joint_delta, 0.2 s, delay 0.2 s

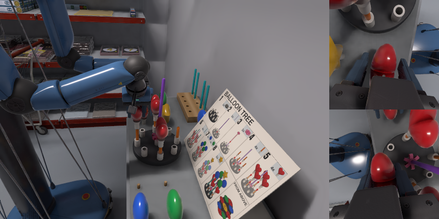R joints -28 15 92 20 -103 -75, 449 68 191, -11 32 -94, 95 33 0, 43. L joints 19 -2 92 25 -90 -90, 431 239 76, 14 -40 -91, -95 -33 0, 63. Torso joints 837. Base. Camera 644 -562 622, -12 84 -53, 98 17 6

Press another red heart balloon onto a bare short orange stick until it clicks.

R499500491499508498494 B500500500
